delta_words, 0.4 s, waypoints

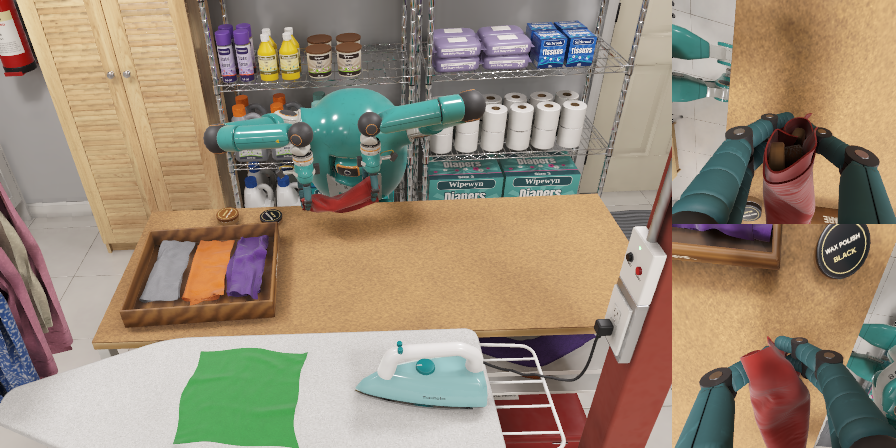R -143 993 1505, 0 100 0, -18 0 98, 2, tips 0 -16 144, 12 -2 146, -12 7 145. L 57 994 1550, 0 100 0, 19 0 -98, 6, tips 0 25 145, 12 3 145, -12 2 146. Base. Camera 1102, -3 58 81, 100 5 0

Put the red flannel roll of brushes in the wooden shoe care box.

R right 0 close 2t500505498i500495498m500499500 L right 0 close 2t500499500i500500500m500501500 B500494500
